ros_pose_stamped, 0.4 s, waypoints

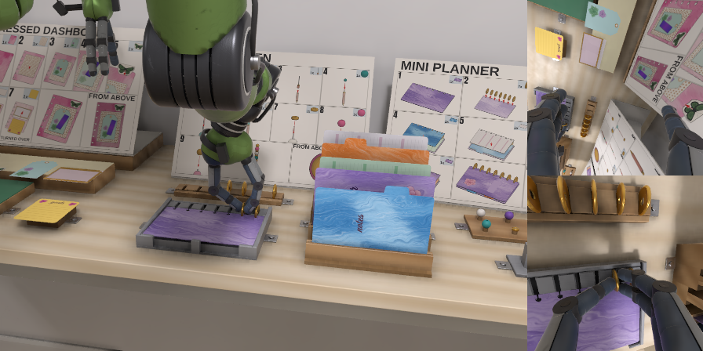R 516 -126 35, 12 -22 -97, 19 -95 24, 2, tips 0 -7 143, 12 12 147, -12 12 147. L 635 218 247, 0 -9 -100, 93 36 -3, 126, tips 0 75 145, 12 -74 147, -12 -74 147. Base. Camera -339 -434 434, 89 28 -35, 31 -95 3
right_pose: {position: {x: 0.5155, y: -0.1256, z: 0.0352}, orientation: {x: 0.987, y: 0.103, z: 0.049, w: 0.114}}
right_gripper: {position: 0.0022}
right_thumb: {thumb_x: 0.0000, thumb_y: -0.0074, thumb_z: 0.1430}
right_index: {index_x: 0.0115, index_y: 0.0122, index_z: 0.1469}
right_middle: {middle_x: -0.0115, middle_y: 0.0117, middle_z: 0.1466}
left_pose: {position: {x: 0.6350, y: 0.2175, z: 0.2468}, orientation: {x: 0.565, y: 0.824, z: -0.037, w: 0.025}}
left_gripper: {position: 0.1261}
left_thumb: {thumb_x: 0.0000, thumb_y: 0.0752, thumb_z: 0.1454}
left_index: {index_x: 0.0115, index_y: -0.0741, index_z: 0.1465}
left_middle: {middle_x: -0.0115, middle_y: -0.0741, middle_z: 0.1465}
base: {forward: 0.0000, left: 0.0000, turn_left: 0.000}

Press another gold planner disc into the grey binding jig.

right_pose: {position: {x: 0.5155, y: -0.1260, z: 0.0357}, orientation: {x: 0.987, y: 0.103, z: 0.048, w: 0.114}}
right_gripper: {position: 0.0082}
right_thumb: {thumb_x: 0.0000, thumb_y: -0.0112, thumb_z: 0.1436}
right_index: {index_x: 0.0115, index_y: 0.0142, index_z: 0.1459}
right_middle: {middle_x: -0.0115, middle_y: 0.0130, middle_z: 0.1466}
left_pose: {position: {x: 0.6355, y: 0.2173, z: 0.2467}, orientation: {x: 0.565, y: 0.824, z: -0.037, w: 0.025}}
base: {forward: -0.0001, left: 0.0000, turn_left: 0.000}
